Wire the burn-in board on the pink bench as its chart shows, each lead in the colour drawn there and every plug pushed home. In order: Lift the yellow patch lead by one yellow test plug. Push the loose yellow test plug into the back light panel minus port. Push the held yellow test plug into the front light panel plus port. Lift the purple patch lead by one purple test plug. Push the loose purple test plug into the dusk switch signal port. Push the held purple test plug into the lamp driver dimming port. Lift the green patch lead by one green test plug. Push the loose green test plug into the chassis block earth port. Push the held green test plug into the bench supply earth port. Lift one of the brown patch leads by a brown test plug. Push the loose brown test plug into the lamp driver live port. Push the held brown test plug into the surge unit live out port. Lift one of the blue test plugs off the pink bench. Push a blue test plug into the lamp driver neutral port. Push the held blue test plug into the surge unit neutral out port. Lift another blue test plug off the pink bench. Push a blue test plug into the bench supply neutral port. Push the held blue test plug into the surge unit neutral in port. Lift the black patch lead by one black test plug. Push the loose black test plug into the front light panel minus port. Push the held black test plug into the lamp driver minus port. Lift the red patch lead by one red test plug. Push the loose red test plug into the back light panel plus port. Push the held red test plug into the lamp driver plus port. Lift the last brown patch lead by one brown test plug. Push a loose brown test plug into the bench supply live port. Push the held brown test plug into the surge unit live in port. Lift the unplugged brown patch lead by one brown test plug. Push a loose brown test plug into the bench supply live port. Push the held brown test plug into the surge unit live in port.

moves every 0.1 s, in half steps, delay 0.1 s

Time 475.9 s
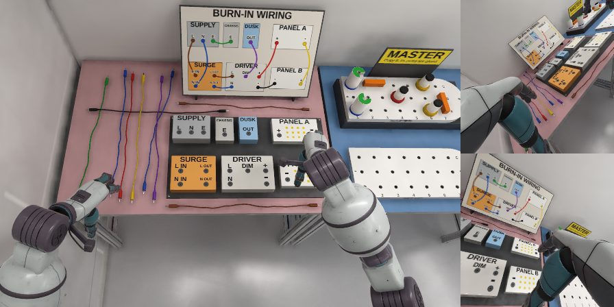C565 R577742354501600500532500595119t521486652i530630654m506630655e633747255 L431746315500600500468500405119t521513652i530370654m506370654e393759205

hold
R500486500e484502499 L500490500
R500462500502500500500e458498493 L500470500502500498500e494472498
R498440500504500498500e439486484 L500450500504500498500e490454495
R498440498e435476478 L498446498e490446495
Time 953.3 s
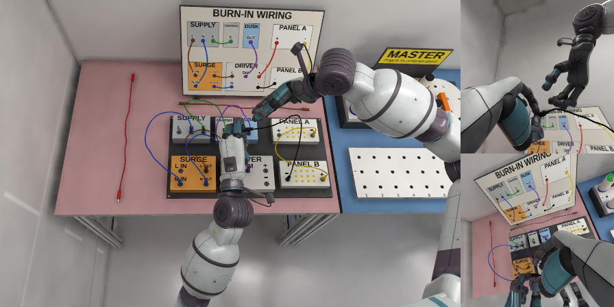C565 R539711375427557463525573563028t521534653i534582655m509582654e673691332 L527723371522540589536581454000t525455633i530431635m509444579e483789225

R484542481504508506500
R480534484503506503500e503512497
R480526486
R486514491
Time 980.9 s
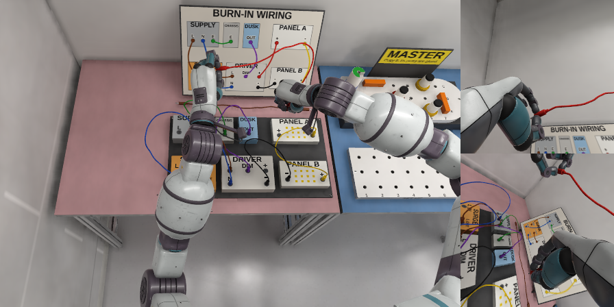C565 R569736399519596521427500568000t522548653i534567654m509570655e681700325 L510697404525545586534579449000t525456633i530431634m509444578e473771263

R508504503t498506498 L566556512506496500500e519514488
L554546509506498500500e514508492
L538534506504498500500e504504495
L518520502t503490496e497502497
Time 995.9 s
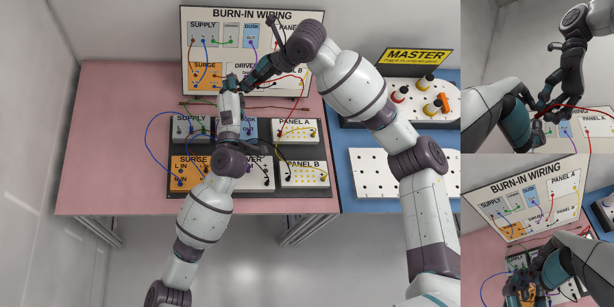C565 R532721406431565467536570562000t522546653i533563654m509570654e644707340 L525723407523540589536581454011t525464633i526419635m509446592e476777255

Ri499498500
L491502497
L473504488
R508498496503496499500 L449510483496498500500
R521490491508490496500 L427516484487494500500e436484483
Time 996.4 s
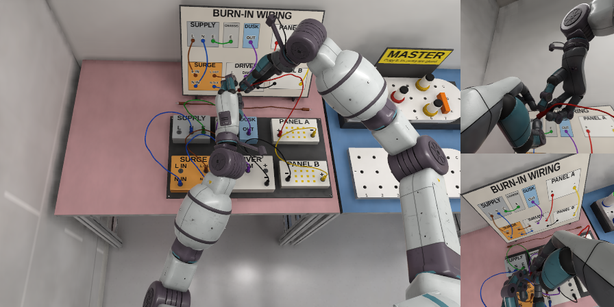C565 R532721407431565467536570562000t522546653i533563655m509570654e644707340 L523723406523541589536581454011t525464633i526419635m509446593e475777253

R528488481515476493500 L419520500474486497500t500502500i500498500e432468505
R526494469523464489500 L421526522461480496500
R521502461528454487500 L429528538452476497500
R517506459529452485500 L430534545448476498500
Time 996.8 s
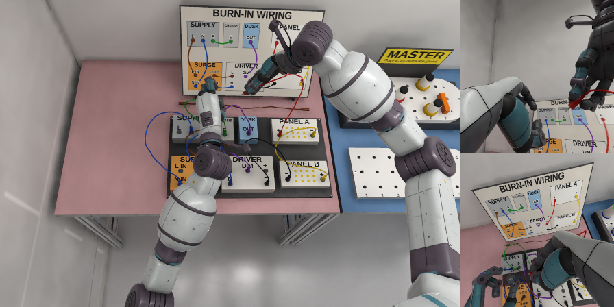C565 R536719402440571464528561574000t522546653i533563655m509570654e649706339 L508728405517554583542572445013t524465633i526418635m509446593e463772254

R513508458529450485500 L432532545448474498500
R514504456528450487500 L430530545448474498500e501440584
R513504454528450487500 L431530543448474498500e507434586
R515504454530452488500 L430532545448474498500e515430587
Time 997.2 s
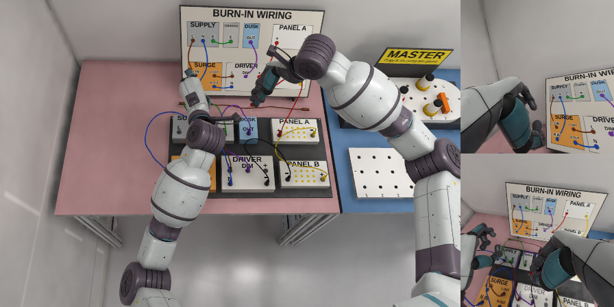C565 R540721394461584463505542591000t522546653i533563655m509570654e655705337 L493736414506579561554549431014t524466633i526417635m509446593e461761268

R515504454530452488500 L432532545448474496500e525426588
R517508455530452488500 L429536546448474498500
R515508452529450485500e537490486 L433548548449476498500
R515506452529450485500e537488486 L437566549452478497500
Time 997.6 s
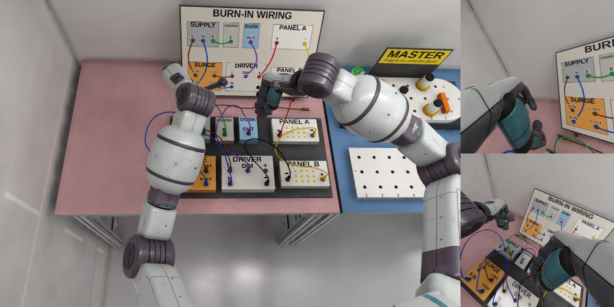C565 R544722385481594473475522594000t522546653i533563655m509570654e663704334 L478745422500596529567521429014t524466633i526417635m509446593e465746285

R514506452528452487500t499508498i500498499m499494498e538490484 L451592541462480499500
R515508452528452487500 L473614533477486500500
R516508451530452488500 L495626524489494502500
R517510449530452488500 L508622518
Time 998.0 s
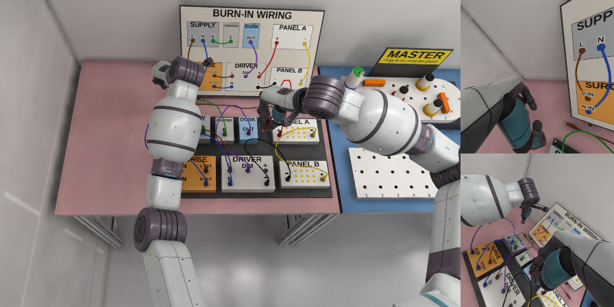C565 R548724376498599490446507584000t522546653i533563654m509570654e670702331 L468762429501600501576500435014t524466633i526417635m509446593e473734298

R519516449528452487500 L515608510
R520522452529450485500 L519596505
R520538456528452487500 L518576502
R520560463526456488500 L516558502
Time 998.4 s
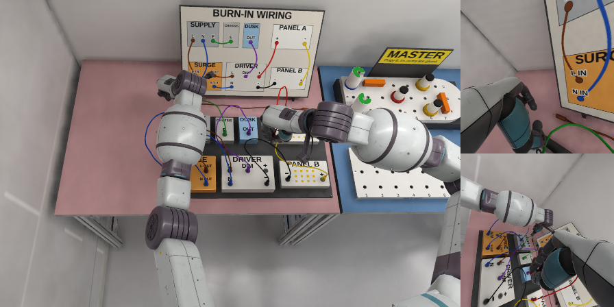C565 R552727367508599513420498560000t522547653i533563654m508570654e678702326 L470784432500600499577499436014t524466633i526417635m509446593e480737299

R518588475519466490500e539522463 L513536500
R513612494511480493500e530532466
R510624508505492498500e519542471 L500504500
R505624510e510546474
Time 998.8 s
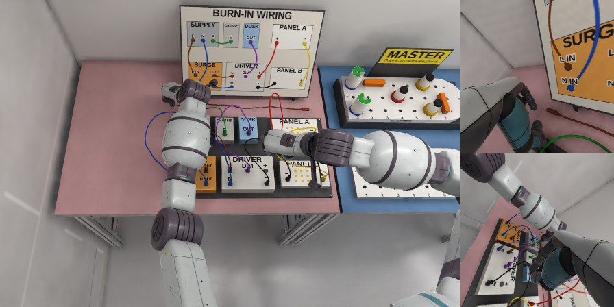C565 R556743362510595529408497539000t522547653i533563654m508570654e686706319 L473792432500600500577500436014t524466633i526417635m509446593e483738298

R503612510e506544479
R501594509499500502500
R501582503
R500562500
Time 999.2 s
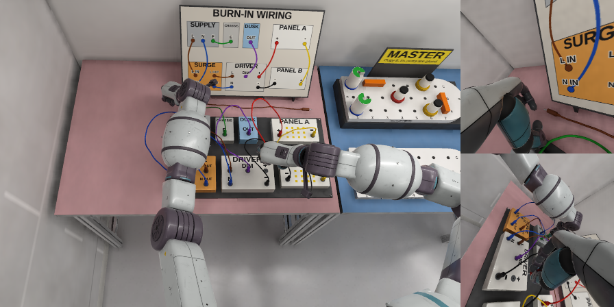C565 R557766364510595530407498538000t522547653i533562654m508570654e687715315 L473792432500600500577500436014t525466633i526417635m509446593e483739298

R500536500
R500518500
Rt501509497i499496498m500496498
hold
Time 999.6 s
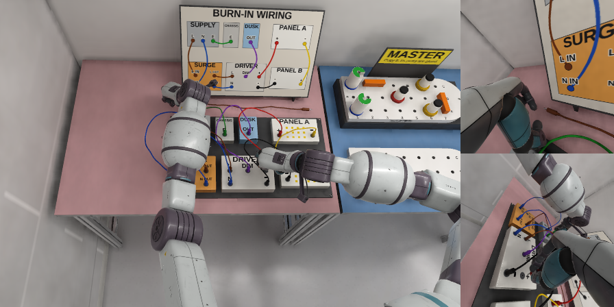C565 R557775364509595530407497538000t522547653i533562654m508570654e687719313 L473792432500600500577500436014t525466633i526417635m509446593e483739298

hold
hold
hold
hold
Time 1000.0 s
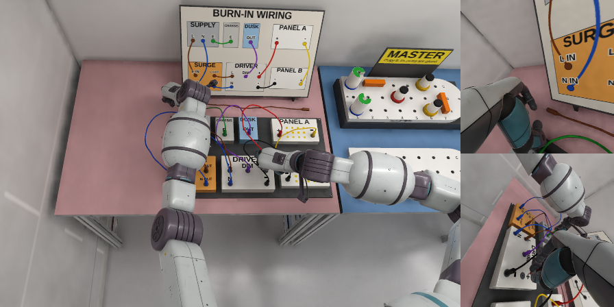C565 R557775364509595530407497538000t523548653i533561653m509571654e687719313 L473793432500600500577500436014t525466633i526417635m509446593e483739298

R500498500
hold
hold
hold
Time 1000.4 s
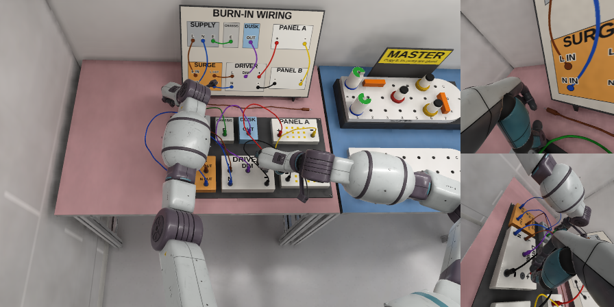C565 R557775364509595530407497538000t523548653i533561653m509571654e687719313 L473793432500600500577500436014t525466633i526417635m509446593e483739298

hold
hold
hold
hold
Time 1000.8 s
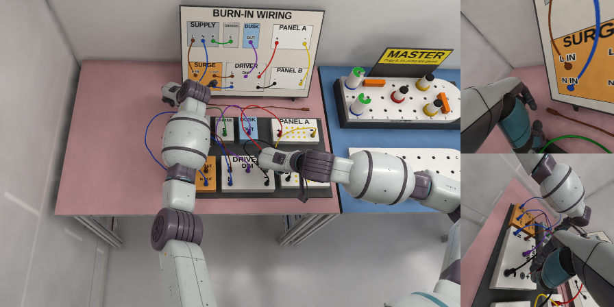C565 R557775364509595530407497538000t523548653i533561653m509571654e687719313 L473793432500600500577500436014t525466633i526417635m509446593e483739298

hold
hold
hold
R500510496499500497500 L504506512500510500500t500499500i500502500
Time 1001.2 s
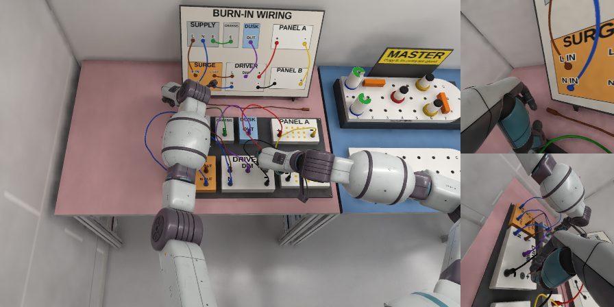C565 R557775364509595530407497538000t523548653i533561653m509571654e687719313 L473793432500600500577500436014t525466633i526417635m509446593e483739298

R501520492498500495500 L510512525500518500500
R500524494 L514518531500524500500t500495498i500505498m500500498
R500520500499500497500 L514518531500524500500t500498500i500501500m500500501
R499514504 L509520521500518500500t500498499i501503499m500500499
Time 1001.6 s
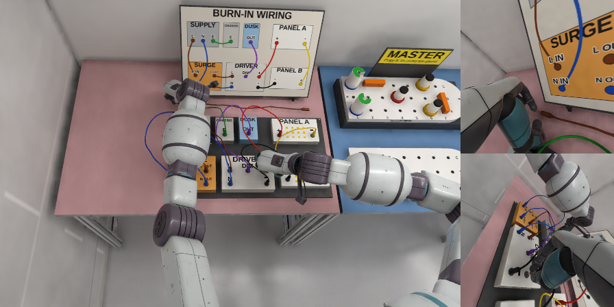C565 R557779363511595529407500538000t523548653i533561653m509571654e686720313 L474795436499600499568500427009t525463632i526421634m509446592e485736301

R498510506 L506520513503510499500t500502501i500499501m500500501
R499510504 L500520504t500501500i500501500
R500512500 L500518500t499500501i499499501
L500510500500500500500
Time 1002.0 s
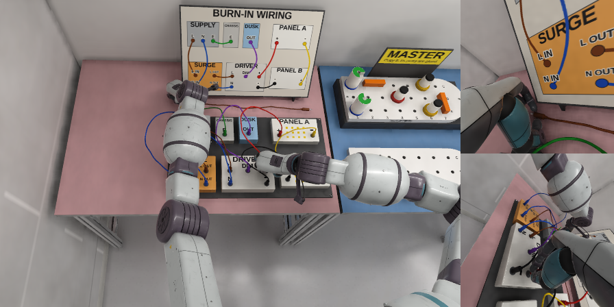C565 R557781364512595528407500538000t523548653i533561653m509570654e685721313 L475799439500600500563500422010t525464633i526421635m509446593e487734302

hold
hold
hold
hold
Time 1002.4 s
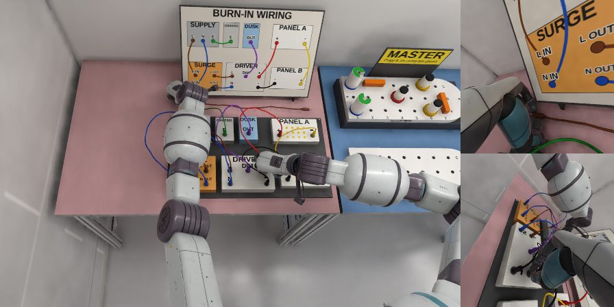C565 R557781364512595528407500538000t523548653i533561653m509570654e685722313 L475800439500600500563500422009t524463633i526421636m509446593e487733303

hold
R502508501t500514495i499496498m500493497 L500502500
R502516501t501521492i498492497m500489495 L500504500t500498500i500502500
R502522501t501521492 Lt501495500i501505500
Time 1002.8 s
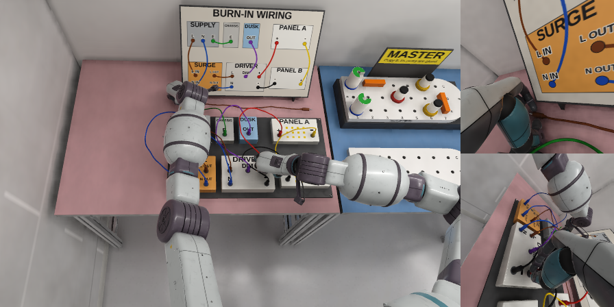C565 R557782364512595529407500538000t523548652i533561653m509570654e685722313 L475800439500600500563500422009t524463633i526421635m509446593e487734303

R502524501
R502528501 Li501505500
R504528501 Lt500498500i501505500
R504522501 Lt500500499i500502499
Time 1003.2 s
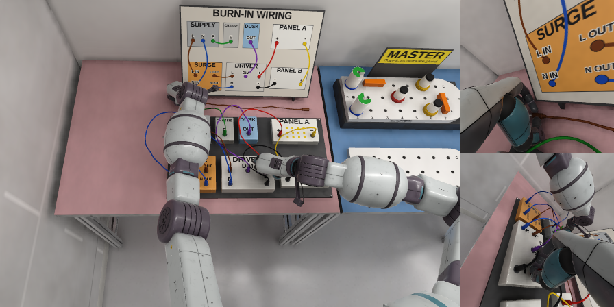C565 R557785364511595529407500538000t522549652i533559653m509570654e685723312 L475800438500600500563500422002t525458633i527426635m509446593e488733303

Lt501494497i501507497m500500497
Lt501489495i502511495m500501496
R503516503 Lt501487494i502512494m500500496
Lt501488495i502511494m500500496
